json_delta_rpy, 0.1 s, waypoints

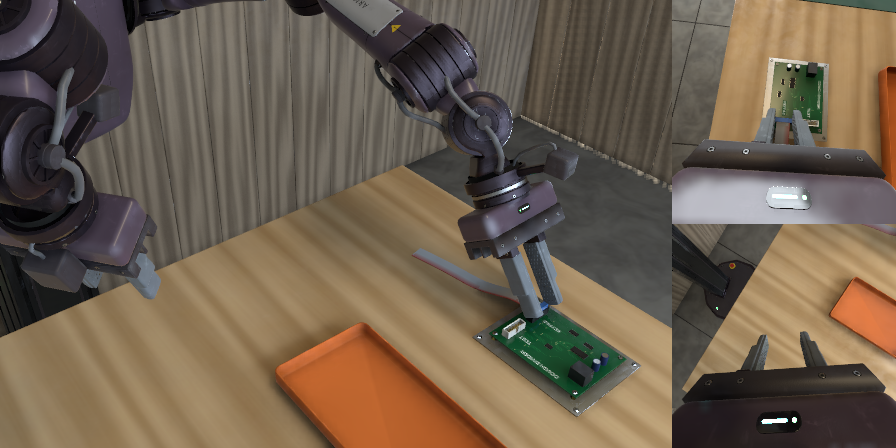R 560 -204 159, -20 41 -89, 91 42 -1, 46. L 809 150 34, 58 -11 -81, -19 -98 0, 24. Camera 1022 -454 570, -52 62 -58, 76 65 0

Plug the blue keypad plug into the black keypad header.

{"right": {"position": {"x": -0.6, "y": -0.1, "z": -0.3}, "rotation": {"roll": 0.0, "pitch": -0.1, "yaw": -0.1}}, "left": {"position": {"x": 0.1, "y": -0.4, "z": 0.0}, "rotation": {"roll": 0.1, "pitch": -0.7, "yaw": 0.0}, "grip": 0.42}}
